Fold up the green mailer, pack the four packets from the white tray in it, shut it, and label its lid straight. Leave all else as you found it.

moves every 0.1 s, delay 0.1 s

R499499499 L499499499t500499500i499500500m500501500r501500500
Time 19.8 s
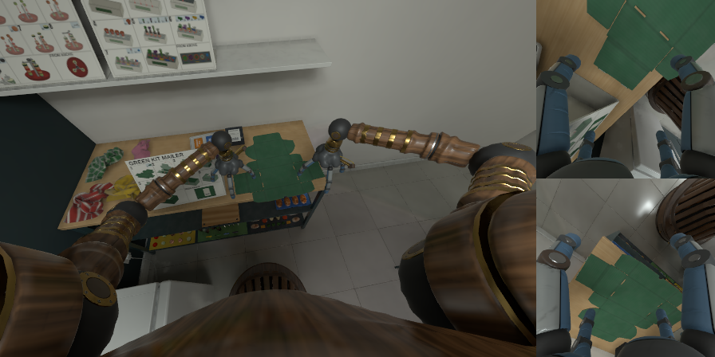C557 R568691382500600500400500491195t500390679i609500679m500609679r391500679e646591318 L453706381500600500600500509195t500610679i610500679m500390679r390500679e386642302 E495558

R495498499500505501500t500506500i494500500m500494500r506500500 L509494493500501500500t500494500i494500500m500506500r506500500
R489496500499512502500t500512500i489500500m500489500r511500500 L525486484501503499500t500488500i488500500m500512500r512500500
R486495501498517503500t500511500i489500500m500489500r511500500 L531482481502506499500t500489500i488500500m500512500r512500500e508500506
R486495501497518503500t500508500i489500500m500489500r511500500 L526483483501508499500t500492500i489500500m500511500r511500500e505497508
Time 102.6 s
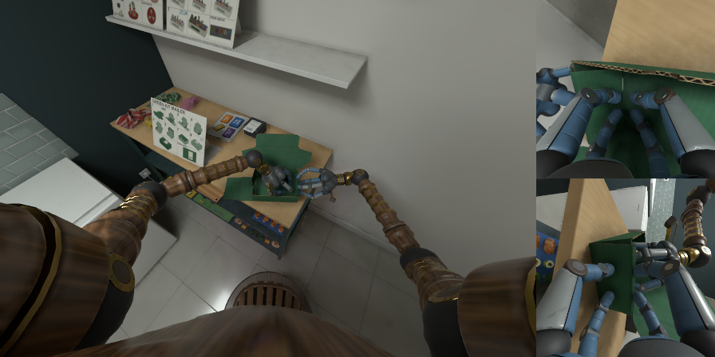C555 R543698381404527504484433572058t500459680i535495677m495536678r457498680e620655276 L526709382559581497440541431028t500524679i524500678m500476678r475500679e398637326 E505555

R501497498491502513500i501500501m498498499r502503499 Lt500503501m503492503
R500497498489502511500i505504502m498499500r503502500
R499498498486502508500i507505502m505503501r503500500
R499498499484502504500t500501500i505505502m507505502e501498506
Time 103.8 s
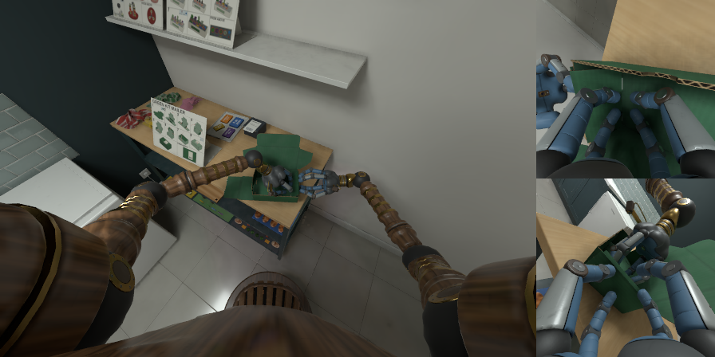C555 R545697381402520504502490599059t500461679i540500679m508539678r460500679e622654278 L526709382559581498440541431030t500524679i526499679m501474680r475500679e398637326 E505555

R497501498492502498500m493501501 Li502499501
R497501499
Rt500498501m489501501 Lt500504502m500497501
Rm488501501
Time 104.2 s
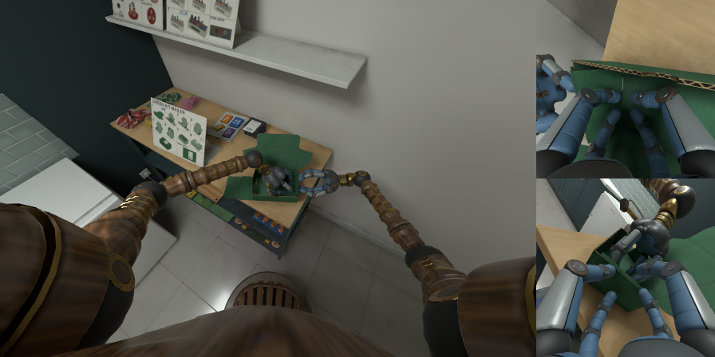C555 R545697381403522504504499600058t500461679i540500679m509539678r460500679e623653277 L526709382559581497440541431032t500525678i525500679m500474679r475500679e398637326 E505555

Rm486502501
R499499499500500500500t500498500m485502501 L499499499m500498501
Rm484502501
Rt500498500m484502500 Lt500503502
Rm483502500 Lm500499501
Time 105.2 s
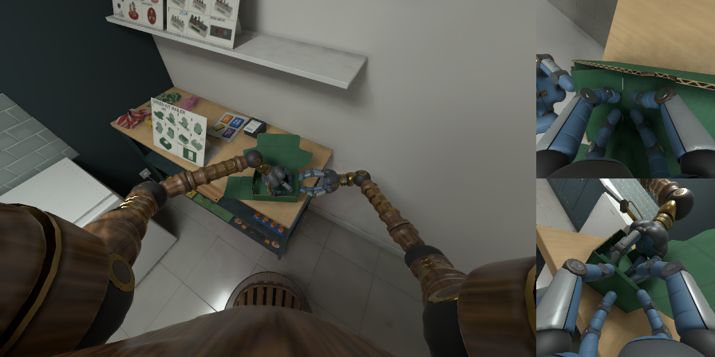C555 R545696381402522504504498600060t500459679i540500679m506539678r460500679e623653278 L526709382559581498440541431032t500526680i526499679m499474680r475500679e398637326 E505555

R497508499
hold
hold
Rt500486501i495500500m493507501r507500501 Lt500501500i501500500
Rt500477503m500515503 Lt500501500
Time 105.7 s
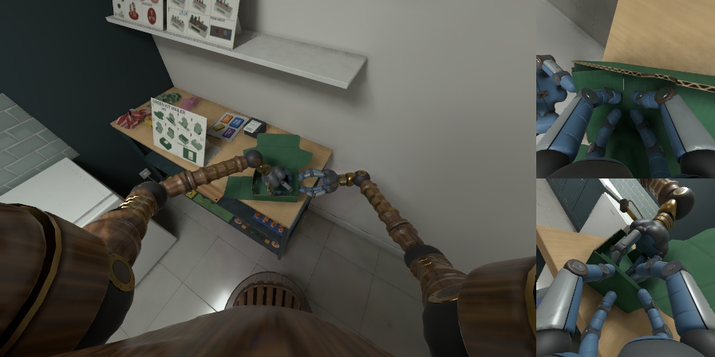C555 R545696381402521504504499600060t500460679i540500679m507539678r460500679e623653279 L526709382559581497440541431031t500526679i524500679m500475679r475500679e398637326 E505555

Rt500476504r507500501 Lt500500501
Rt500475502m493515504r509500499 L500500500t500500501
Rt500475500m489516504r509500499 Li502500501
Rt500475499m489516504 L500500499
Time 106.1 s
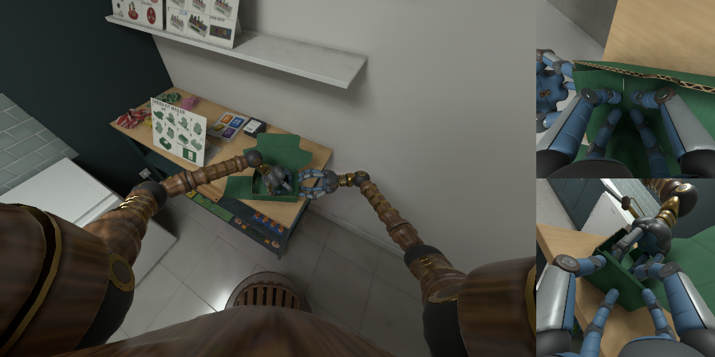C555 R545698381403522504504500600089t500436682i535500679m514545678r469500680e623653278 L525709382559581497440541431029t500525679i524500678m500476679r475500679e398637326 E505555

Rt500481498m489516503 Lt500501500
Rt500491500m489516503
Rt500496501m489516503 Li502500501
Rt500498502m489516503 Lm501498501
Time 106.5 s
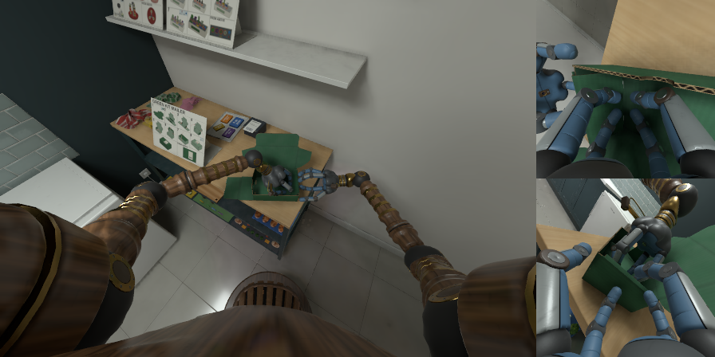C555 R545698381403523504505500600122t500410681i535500679m513551679r475500679e623653277 L526709382559581498440541431029t500525679i524500679m500476679r475500679e398637326 E505555

Rt500496501m489516503
Rt500494500m489516502
Rt500492499m489516502 Li499500500m502498501
Rt500492499m489516502
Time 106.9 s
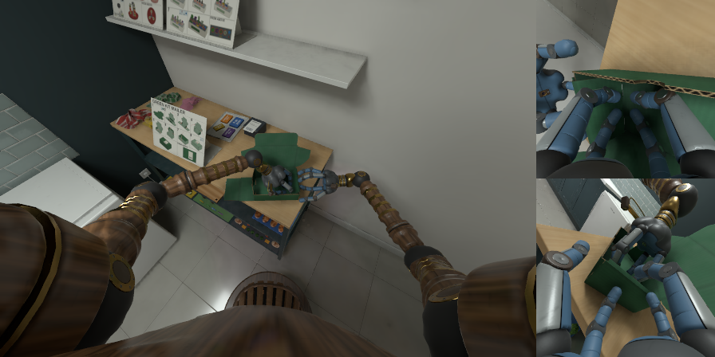C555 R545698381403523505505500600137t500404683i535500679m513560681r475500679e623653277 L526709382559581498440541431030t500525679i526500679m499476679r475500679e398637326 E505555

Rt500492499m489516501
R499503500498500501500t500492498m489516501 Lt500500499
R499503500498500503500t500491497m489516500r500500499
R498503499499500503500m489516500
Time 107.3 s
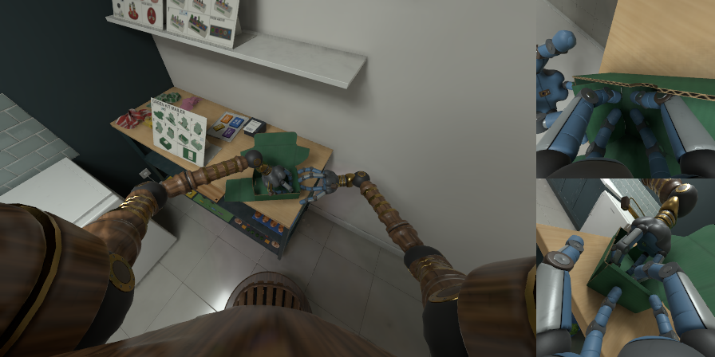C555 R545698381402522505505500600157t500393681i535500679m514570681r475500679e622653277 L526709382559581498440541431030t500525679i525500679m501475679r475500679e398637326 E505555

R498503499499500502500m489516499r500500499 Lt500500501
R498503500498500503500m489516499 Lt500500501m500499500
R498503500498500503500m489516499r499499501
R498501499499500503500m499513498r498499502
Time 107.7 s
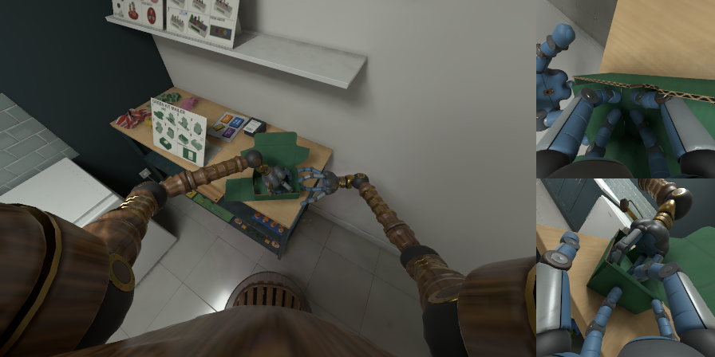C555 R545699381401517504504500600179t500387679i535500679m505586681r476500678e620654278 L526709382559581498440541431030t500525679i525500679m501475679r475500679e398637326 E505555

R498500498500500503500m503508499
Rm504505500r497500503
Rm503503500r496501503
Rm502503500r495501503 Lm500497502
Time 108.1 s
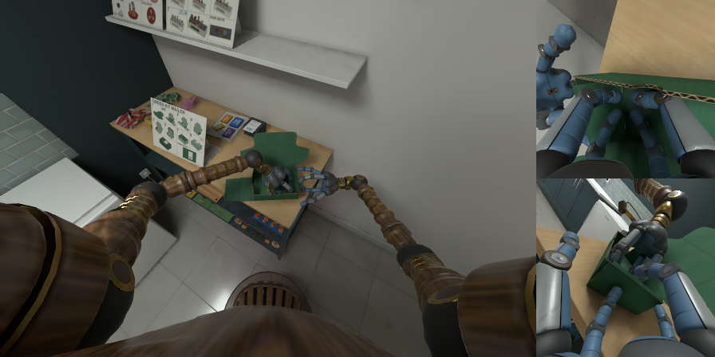C555 R544699380401513504504501600191t500387679i535500679m505598679r477500678e619655279 L526709381559581497440541431029t500524679i525500679m500476678r475500679e398637326 E505555

Rm501504500r494501502
Rm500504500r494501501 L500501499
Rm500504500 L500502499
R499499501500499500500m500505500r496501500 L500504499
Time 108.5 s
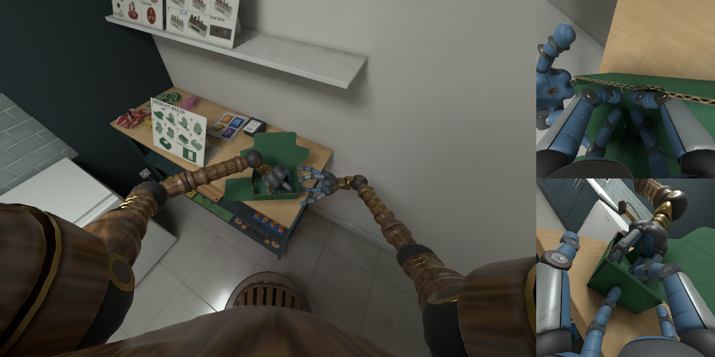C555 R544699380401513504504501600195t500387679i535500679m507603679r474500680e619655279 L526709381559581497440541431029t500524679i525500679m500476679r475500679e398637326 E505555

R499499505500498500500m500505499r499500499 L500505499
R499499509500497500500r503500498 L500505500t500502501
R499499510500496500500r506499498 L500505500t500503501m500497501
R499498511501496500500r506499499 Lt500504502
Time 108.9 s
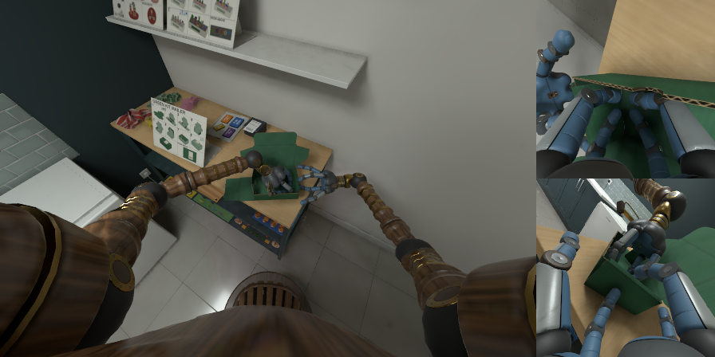C555 R544699383401513501501501600195t500387679i535500679m507609679r472501679e618653284 L526710382559581497440541431027t500522678i525500679m500476679r476499679e399637326 E505555

R500498510501496500500t500499500m497501500r502499501 Lt500505502
R499498508t500498499m495501500 Lt500506503
R499498503500499500500t500498499m495500500r499500501 Lr498502501
Rm496500500r499500500 Lt500507503m500496502r497502501
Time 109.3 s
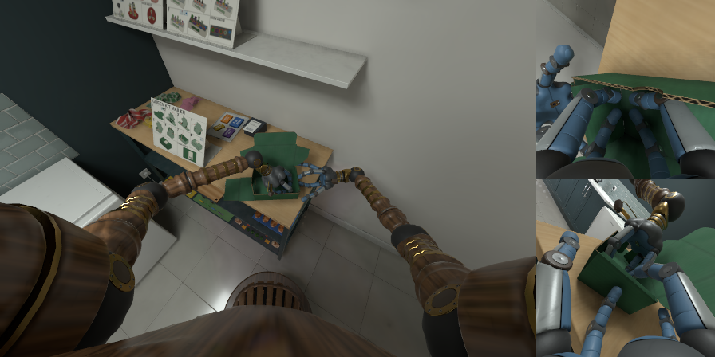C555 R544698387401512496496500600195t500386678i535500679m504610679r476500679e616649294 L526710382559581497440541431026t500522677i525500679m500476679r477499678e399637326 E505555

L500504499
Lt500508504
Lt500509504r496502502
Lm499496502
R498499499500500496500 Lt500510505
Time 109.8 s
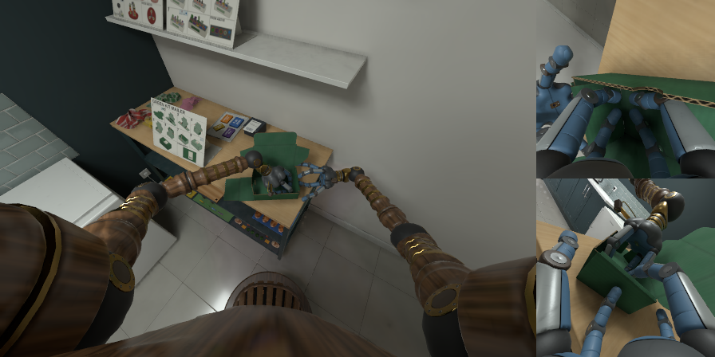C555 R544698387401512495495500600195t500385678i535500679m501609679r475500679e616649294 L526710382559581497440541431027t500522677i525500679m500476679r477499678e399637326 E505555

R496499499501500492500e511494497 Lr496502502
R495499498501500488500 Lt500511505m500496502
R495499498500500486500r499501501 Lr495502502
R494499499500500484500 Lt500511505
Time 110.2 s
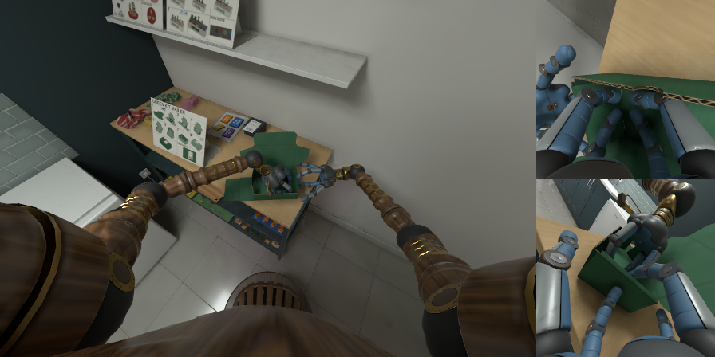C555 R543699387403523496496500600195t500385678i535500679m501610679r476500678e620647292 L526709382559581497440541431027t500522678i525500679m499475679r476500678e398637326 E505555

R494500499501500483500r497501502 Lt500512505
R495500499501500489500r494501503
R497499499r493500503 Lt500513505
Rr493500503 Lm501496501r495502502
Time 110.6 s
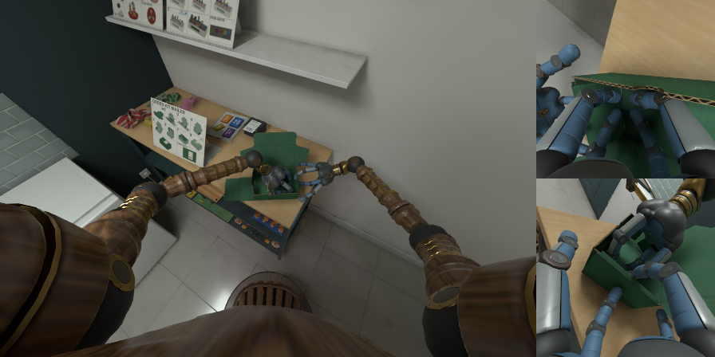C555 R542699387410544496496500600195t500385678i535500679m501610679r476500679e627643291 L526709382559581497440541431028t500523678i525500679m499475679r476500678e398637326 E505555

Rr495499502
Rt500504500m499498500r495499500 Lt500514505
Rt500506501m499492502r503499498 Lt500514506
Rt500508501r508500496 Lr494501503
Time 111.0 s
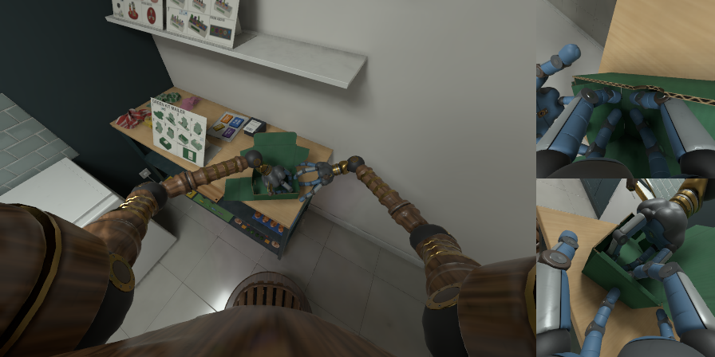C555 R542699387410544496496500600195t500385678i535500679m501609679r471500681e627643291 L526709382559581497440541431028t500523678i525500679m499475679r476501679e398637326 E505555

Rt500511502m500492502r510500497 Lt500514506
Rt500511502m500494501r511501497 Lm502496502
Rt500512501m500495500r509501498 Lt500515506
Rt500511500m500495500r509501498
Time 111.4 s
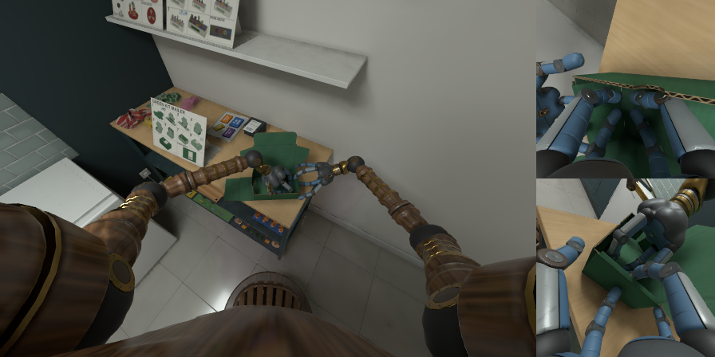C555 R542699387410544496496500600181t500399680i535500679m500600681r475500679e627643291 L526709382559581497440541431029t500524678i525500679m500475679r476501679e398637326 E505555

Rt500511500m500495500r506501498 Lr494500503
Rt500511499m500494500r504501498 Lr494500502
Rt500510499m501494500r500501498 Lr494499502
Rt500512498m501492500r497501499 Lm501497501
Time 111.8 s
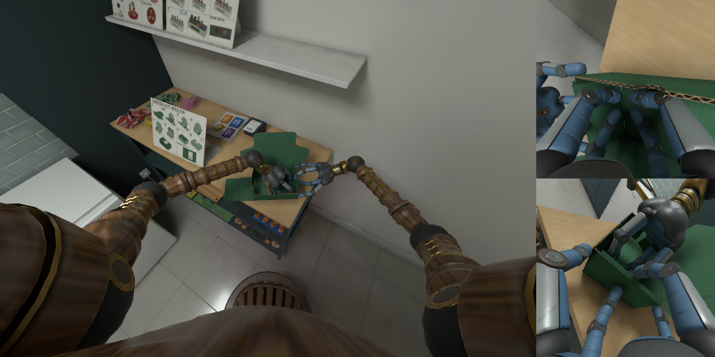C555 R542699387410544496496500600164t500412680i535500679m500595680r479500679e627643291 L526709382559581498440541431030t500524678i525500679m500474679r476501679e398637326 E505555

Rt500515498m502491501r493500500 Lr494499502
Rt500517497r495499501 Lt500515505m501498501
Rt500517498r498499502
Rt500518499r501499501 L499503498
